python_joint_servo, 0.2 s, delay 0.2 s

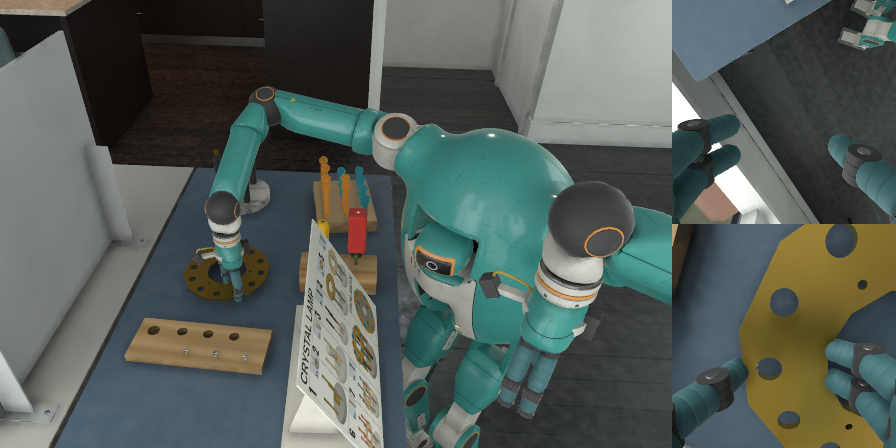R joints 84 84 -85 108 91 -67 147, 438 -351 43, -1 1 -100, -26 -97 -1, 50, tips 0 -32 145, 12 34 147, -12 35 147. L joints 127 92 -76 97 -63 115 -125, 399 356 413, 1 0 -100, -96 -28 -1, 60, tips 0 39 145, 12 -38 146, -12 -38 146. Torso joints 457. Base. Camera 829 515 933, -50 -62 -60, -79 62 2
right.servo_j([1.458, 1.471, -1.489, 1.877, 1.593, -1.172, 2.560])
right.gripper.move(0.050)
right.move_thumb(0.000, -0.032, 0.145)
right.move_index(0.012, 0.034, 0.147)
right.move_middle(-0.012, 0.035, 0.147)
left.servo_j([2.211, 1.602, -1.327, 1.690, -1.095, 2.001, -2.177])
left.gripper.move(0.060)
left.move_thumb(0.000, 0.039, 0.145)
left.move_index(0.012, -0.038, 0.146)
left.move_middle(-0.012, -0.038, 0.146)
torso.move(0.457)
base.move(0.000, 0.000, 0.000)

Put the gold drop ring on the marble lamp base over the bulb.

right.servo_j([1.526, 1.594, -1.428, 1.925, 1.683, -1.295, 2.561])
right.gripper.move(0.035)
right.move_thumb(0.000, -0.005, 0.135)
right.move_index(0.012, 0.010, 0.140)
right.move_middle(-0.012, 0.011, 0.141)
left.servo_j([2.210, 1.602, -1.328, 1.691, -1.095, 2.000, -2.177])
